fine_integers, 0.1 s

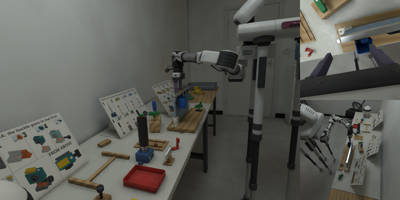R 598 145 278, 2 -1 -100, -1 -100 1, 96. Base. Camera 259 1381 517, 40 -89 -23, -92 -39 -7
59791,14489,27762,31268,-109,380,9575,0,0,0

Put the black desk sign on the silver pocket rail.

61113,20633,27241,31308,-115,801,11000,0,3,0
